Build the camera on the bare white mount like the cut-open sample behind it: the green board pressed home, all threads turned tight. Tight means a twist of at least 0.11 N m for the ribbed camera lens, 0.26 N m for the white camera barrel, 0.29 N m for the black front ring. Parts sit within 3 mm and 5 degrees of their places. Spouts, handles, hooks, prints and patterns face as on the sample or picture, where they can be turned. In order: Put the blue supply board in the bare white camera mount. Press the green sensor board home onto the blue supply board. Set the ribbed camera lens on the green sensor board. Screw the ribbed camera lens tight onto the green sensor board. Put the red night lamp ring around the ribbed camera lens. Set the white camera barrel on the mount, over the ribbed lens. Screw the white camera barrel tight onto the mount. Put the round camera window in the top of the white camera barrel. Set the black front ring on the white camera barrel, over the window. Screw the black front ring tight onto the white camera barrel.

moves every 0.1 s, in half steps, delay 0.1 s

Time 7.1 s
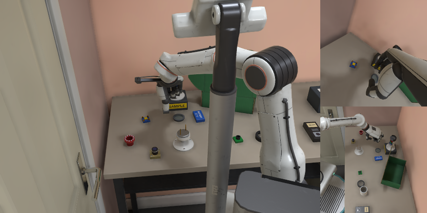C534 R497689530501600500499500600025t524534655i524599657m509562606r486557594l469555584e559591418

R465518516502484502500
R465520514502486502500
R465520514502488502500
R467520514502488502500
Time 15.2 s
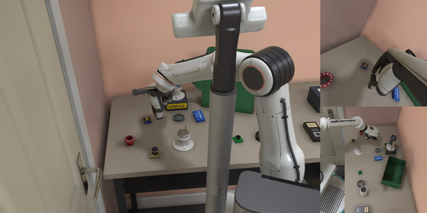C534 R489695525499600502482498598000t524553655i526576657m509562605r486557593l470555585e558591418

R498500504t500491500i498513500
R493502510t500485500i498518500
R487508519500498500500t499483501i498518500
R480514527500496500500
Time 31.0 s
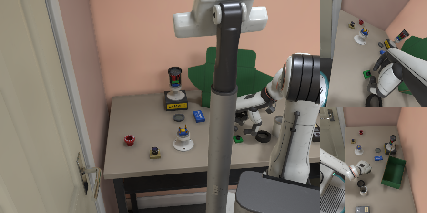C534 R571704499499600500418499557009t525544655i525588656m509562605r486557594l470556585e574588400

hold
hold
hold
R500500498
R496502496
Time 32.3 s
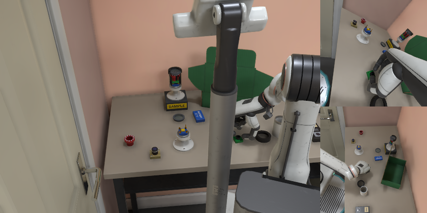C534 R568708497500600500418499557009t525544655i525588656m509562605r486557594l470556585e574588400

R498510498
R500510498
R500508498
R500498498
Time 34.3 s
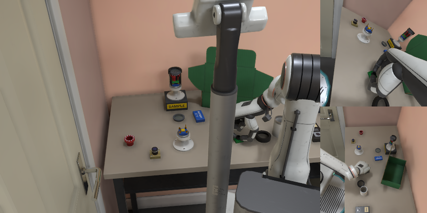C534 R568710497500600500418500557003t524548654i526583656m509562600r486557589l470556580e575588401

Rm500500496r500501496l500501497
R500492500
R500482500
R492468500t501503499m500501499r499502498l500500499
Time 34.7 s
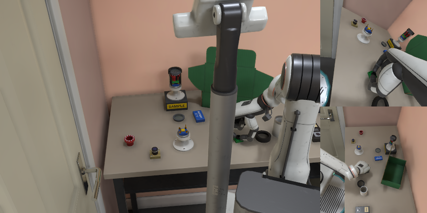C534 R568708497499600500418499557003t524548654i525583657m509562595r486558585l470558577e575588401

R482454497500502500500
R462440498500504500500
R438432496500506500500
R420434495500508500500
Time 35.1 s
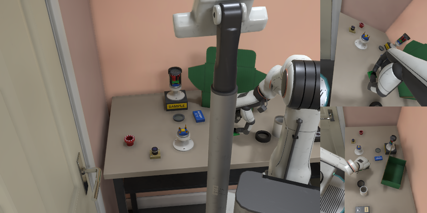C534 R562698497500600500419500559003t525548654i525583657m509563594r486559583l469558576e573588394

R408440494500508500500
R404448496500508500500
R402454496500510502500
R398462494500510504500
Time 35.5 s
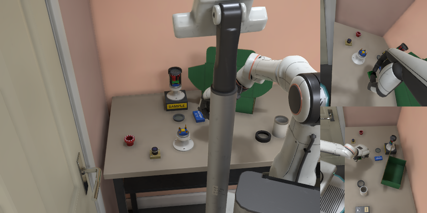C534 R542686496501600500423501564003t525548654i525583657m509563594r486559583l469558576e574589383

R396470494502508504500
R400484494502506502500
R414500495502506502500
R442514497
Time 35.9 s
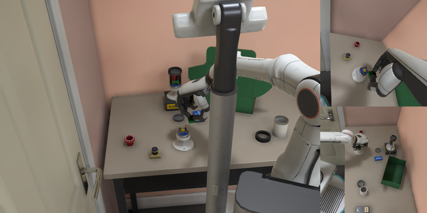C534 R520681495502600500427501568003t525548654i525583657m509563594r486559583l469558576e578589382

R472522496500502504500
R492520498t500502499i501497498
hold
hold
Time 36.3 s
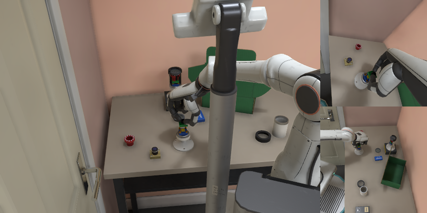C534 R514684495500600499428501569003t525548654i526583656m509563594r486559583l469558576e578589386

hold
hold
hold
hold
R502502498
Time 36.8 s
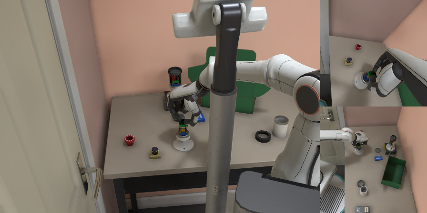C534 R514684495500600500428500569003t525548654i526583656m509563594r486559583l469558576e578589386

R500506498502502500500
R498508496502504500500
R500508496500504500500
R502508500
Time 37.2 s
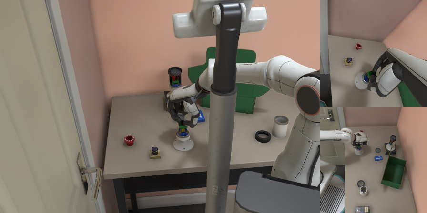C534 R513686494500600500429500571003t525548654i526583656m509563594r486559583l469558576e579589385

R502508502
R502506500
R502506498
R502510498
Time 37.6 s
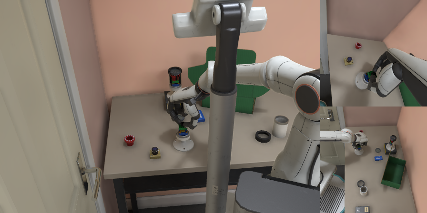C534 R513688495500600500430500571003t524548654i526583656m509563594r486559583l469558576e578589386

R502512498
R502510498
R502508500
R502506500
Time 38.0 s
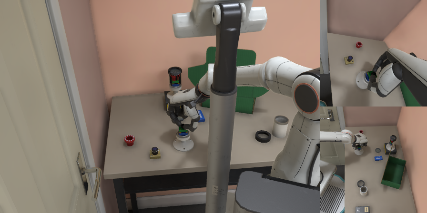C534 R513690495500600500430500571003t524548654i526583656m509563594r486559583l469558576e578589387

R502504498
R502498498
hold
hold
hold
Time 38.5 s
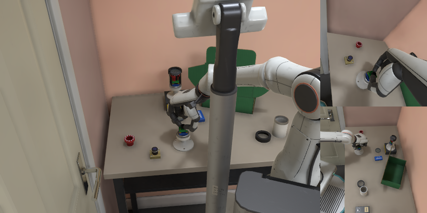C534 R513690495500600500430500571003t524548654i526583656m509563594r486559583l469558576e578588387

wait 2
Rt501505499i500496499m500500499
R500504498t501507498i500494498m500500498r500501498l501501498
R500508498m500501497r500501497
R502512498m500501497l500501497
R502516498m500501497r500501498l500501498
R502520498
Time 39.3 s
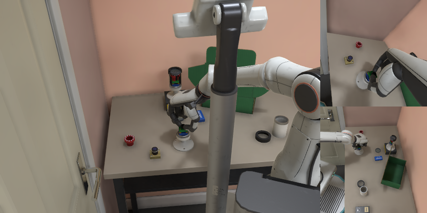C534 R513691495499600500430499571003t524548654i526582655m509564591r486560581l469559573e578588387

R502526498i501495499
R502530498
R502534498
R502538496
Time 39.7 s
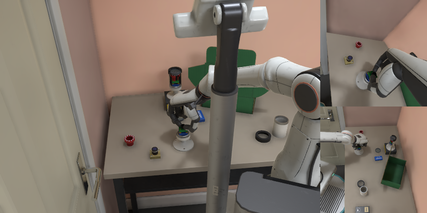C534 R513691495499600501430499571004t525547653i526581654m509564589r486560580l469559573e578588388

R500500502500500500500
hold
hold
Rt501508497r499501499
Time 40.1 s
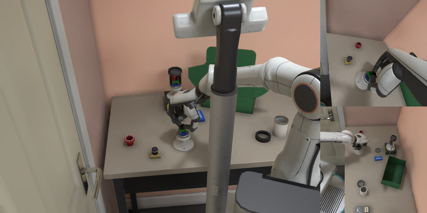C534 R513691495499600500430499571004t525547654i526581656m509564589r486561580l469559573e578589387

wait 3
R500506502
R500510502
R500514502
R500520500
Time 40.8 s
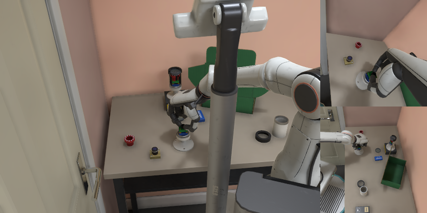C534 R513691495499600501430498571004t525547654i526580655m509564589r485561580l469559572e578588387

R500524500
R500528500
R500532500
R500536500
R500540500
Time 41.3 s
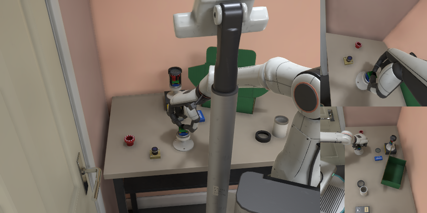C534 R513691495498600501430498572004t525546652i527580654m509564589r485561580l469559572e578588388

R500544500
R502548498
R500500502500500500500
R500500500
hold
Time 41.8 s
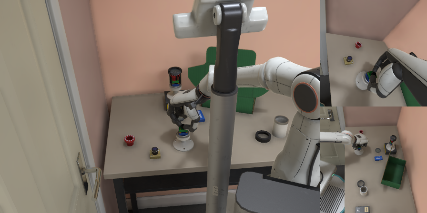C534 R513691495498600501430498572004t525546654i526580655m509564589r485561580l469559572e578588388

R500506502
Ri500496498
hold
R500506500500500498500
R500504500
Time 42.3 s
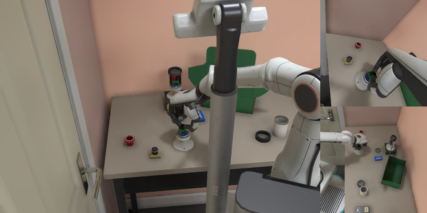C534 R513691495498600501430498572004t525546654i526580655m509564589r485561580l469559572e578589387

hold
R500502500
hold
hold
R500500502
hold
hold
R500498500
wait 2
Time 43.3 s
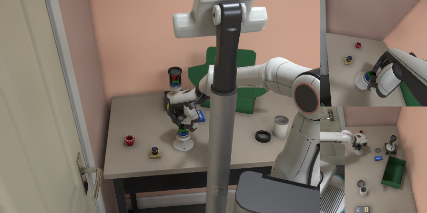C534 R513691495499600501430499572004t525547654i526581655m509564589r485561580l469559572e578589387

hold
hold
R500498502
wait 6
R502496502
hold
R500496502
R500500500
hold
hold
hold
hold
hold
R502498500
hold
R502498500
hold
hold
R502498500
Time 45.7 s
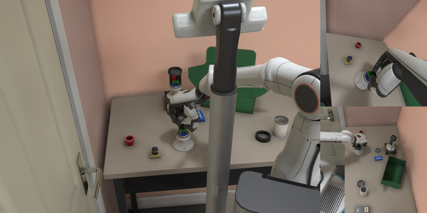C534 R513690495499600501430499572003t525548654i526581656m509564589r485561580l469559572e578589387

hold
R502496500
hold
R502496500
R502498500
hold
hold
Rt499507497
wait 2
Rt500505498i501496498
Rt500502499i500499499
Rt500499500i500501500
Rt500499500i500501500
Rt500498500i500502500
R502500500498500500500t500498500i500502500
Rt500495500i499506500m500499502r500499502l500499502
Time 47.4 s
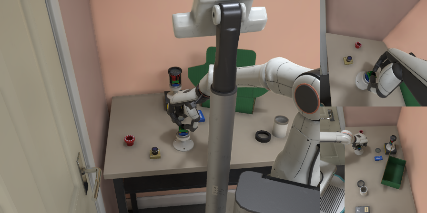C534 R513690495499600501430498572006t524546654i526583656m509564589r485561580l469559572e578589387

Ri499506500m500499508r500500505l500500504
R502498498t500498500m500497511r500498505l500498505
Rt500501500m500498510r500497509l501497508
Rm500500508
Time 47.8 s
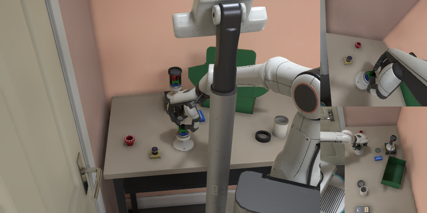C534 R513690495499600500430499572013t524541654i525589656m509562597r485560584l468559576e578588387

Ri500501500m500500503r500501505l501500504
Rm500501503r500500503l501500502
Rr500500503l501500502
Rr500499502
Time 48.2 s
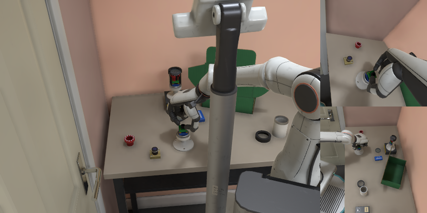C534 R513690495499600500430499572012t524543654i525591656m509561604r486559591l469557582e578588387

R502496498t500497500i500503500r500499502l501499501
R502486498t499494500i499505500m500500501
R500472498500498500500i499505500
R488464493500494500500t500496500
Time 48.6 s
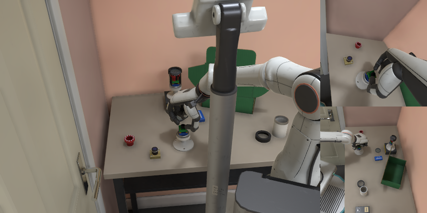C534 R513689495499600500430499572016t524540654i525594656m509562605r486557594l470555584e578589386

R473466488500490500500
R449488479500482500500
R428514468500474500500t500506500i500497500
R422536465500468500500t501506500i501495500
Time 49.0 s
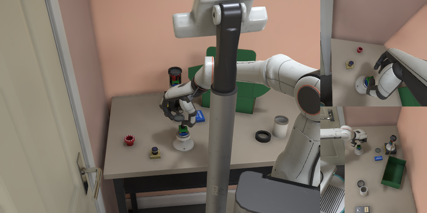C534 R507683492500600501425499566021t524536654i524596656m509562605r486557594l470555584e579589387

R424548465500464502500t500499500i500501500
R436556472500468502500t500496500i500502500
R451558477500476502500
R471548484498484504500
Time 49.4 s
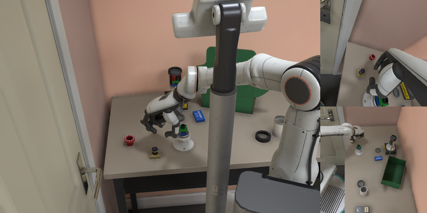C534 R491693486501600501411500546019t524538654i524596656m509562605r486557594l470555584e574588396

R488534493500492504500
R498516498
R502504498
hold
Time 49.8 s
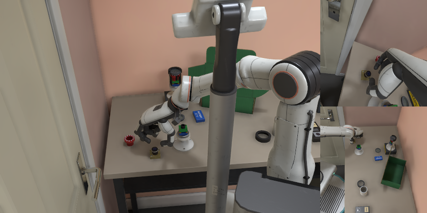C534 R487701484500600501408500538021t524537654i524596656m509562606r486557594l470555584e571588402

hold
hold
R498506492
R497514486
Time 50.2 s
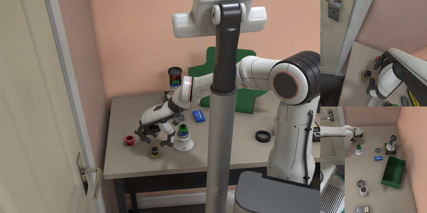C534 R487701484499600501408499539021t524537654i524596656m509562606r486557594l470555584e571588401

R495520484
R497524486
R499524490498500500500
R500518496
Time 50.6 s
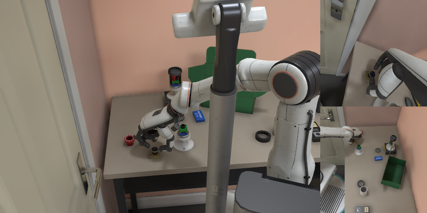C534 R485705481500600501408499539021t524537654i524596656m509562606r486557594l470555584e570588402

R502510498
R502502500
hold
Rt500505500i500497500
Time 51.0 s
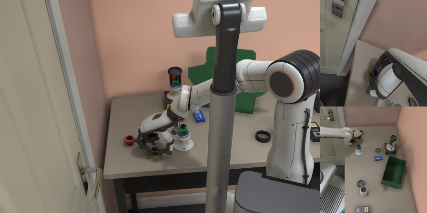C534 R485708481500600500408500539021t524537654i524596656m509562606r486557594l470555584e569588404

Rt500507500i500495500
hold
Ri501495500
Ri501495500
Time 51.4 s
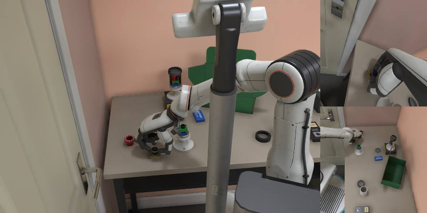C534 R485708481500600500408500539012t524543654i524592656m509562605r486557594l470555584e569588404

Ri500495500
Rt500501500i500495500
Rt500503500i500495500
Rt501500500i500499500
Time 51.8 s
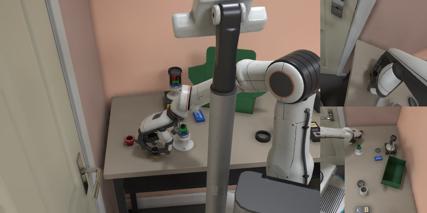C534 R485708481500600500408500539009t524544655i525586657m509562605r486557594l470555584e569588404

Rt500501499i500498499m500500499r500500499
Rt501503498i501496497m500500496r500501496l500501497
Rt500505498i501495497m500499495r500500496l501501496
Rm500500495r500500496
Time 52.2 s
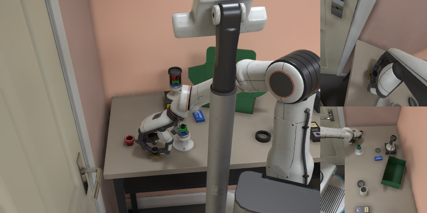C534 R485708481500600500408500539007t524545654i525585656m509562603r486557592l470556583e569588404

Rt501506498i501494498m500500495r500500496l501501496
Rm500500495r500500496
Rm500500496r500501496l501501497
Rm500500496r500501496l500501497
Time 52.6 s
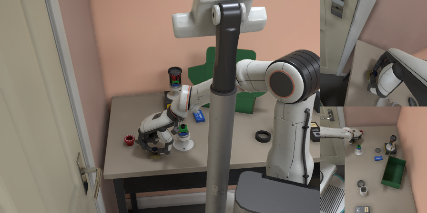C534 R485708481500600500408500539006t525545654i525585656m509561597r486557587l470557578e569588404

R502498498t500507498m500500496r500501496l500501497
R502490498i501493497m500500496r500501496l500501497
R502478498500498500500t500508498i501492497m500501497r500501497l500501497
R504462500500492500500m500501497r499501497
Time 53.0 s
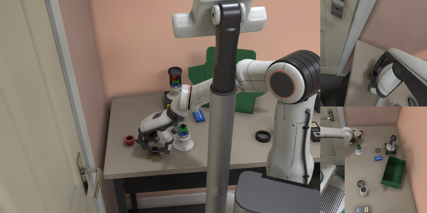C534 R485706481500600500408500539006t524546654i525585656m509562592r486558582l469558574e569588403

R506450502500482500500t501508497m500502498r499502498l500501498
R514438507500464500500
R521428511500448500500
R533430518498440500500
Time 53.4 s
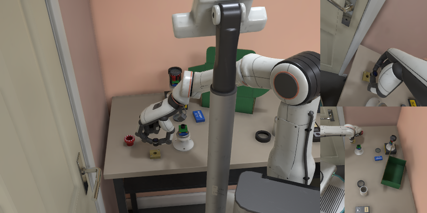C534 R487695482499600501402499519007t524546654i525585657m509564589r486560580l469559572e571588401

R541440520498436498500
R549450525498432498500
R553458525496432498500
R560466530496432498500
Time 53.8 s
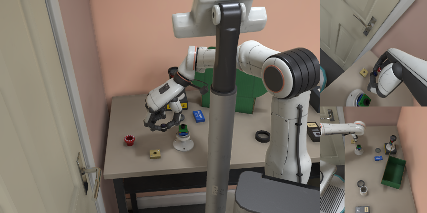C534 R496682486499600502404499471007t524546654i525585657m509564589r486560580l469559572e568589408

R566478534496434496500
R564498532496444496500
R554516527496456496500
R535526516496472496500
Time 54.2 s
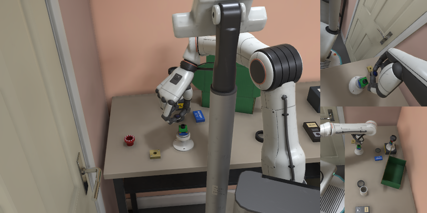C534 R509679492498600502427500432007t524546654i525585657m509564589r486560580l469559572e565592422

R516526507498486496500
R506518500498494498500
hold
R502498498500500498500
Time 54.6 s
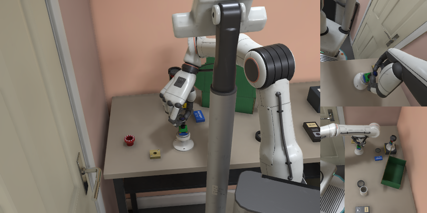C534 R512683494499600500434499425007t524546654i525585657m509564589r486560580l469559572e563594428

hold
hold
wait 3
R502502498
R502506498
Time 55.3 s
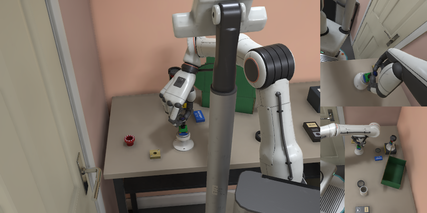C534 R512683494500600500434500425007t524546654i525585657m509564589r486560580l469559572e563594429

R500508498
R498508498
R498508496
R500498498
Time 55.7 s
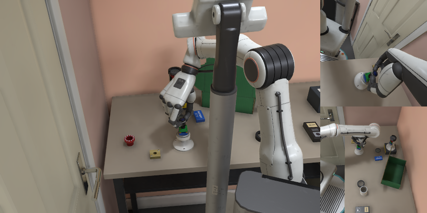C534 R512685494500600500434500425007t524546654i525584656m509564589r486560580l469559572e563594429

hold
hold
hold
hold
